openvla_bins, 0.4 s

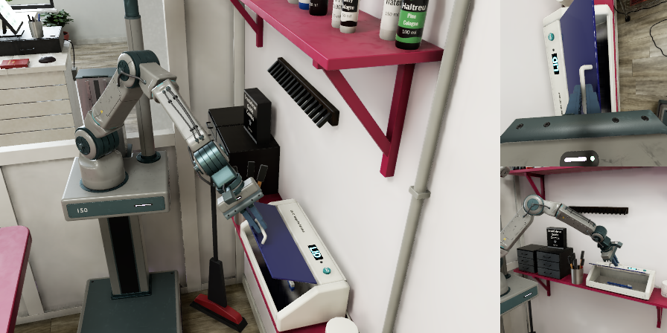R 26 155 1225, 55 78 30, -83 55 7, 8. Camera 944, 1 -86 -51

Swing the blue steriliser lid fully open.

164 98 121 119 111 157 1
